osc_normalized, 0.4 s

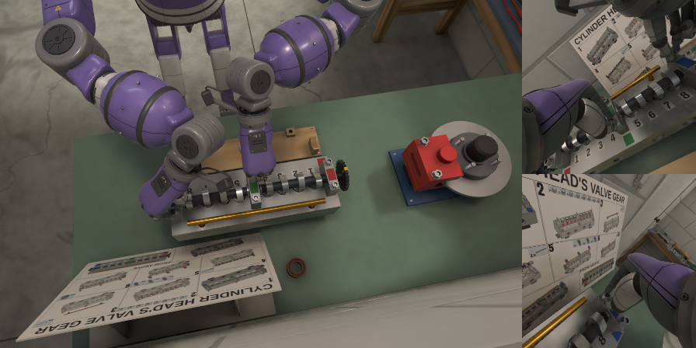R 625 -77 158, 0 0 -100, 39 -92 0, 3, tips 14 34 125, 15 61 126, 7 44 74, -10 40 66. L 569 103 157, 0 1 -100, -100 0 0, 0, tips 16 -37 124, 16 -58 125, 6 -45 62, -10 -43 56. Base. Camera 843 51 868, -35 9 -93, 19 98 3

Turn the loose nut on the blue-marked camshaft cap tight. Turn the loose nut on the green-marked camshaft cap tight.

[0.000, 0.000, 0.000, 0.000, 0.000, 0.000, 0.99, 0.027, 0.191, -0.102, 0.034, -0.167, -0.099, 0.000, 0.000, -0.026, 0.000, 0.001, -0.024, 0.002, 0.001, 0.000, -0.006, 0.006, -0.287, 0.99, 0.000, 0.000, 0.000, 0.000, 0.000, 0.000, 0.000, 0.000, 0.000, 0.000, 0.000, 0.000, 0.000, 0.000, 0.000]
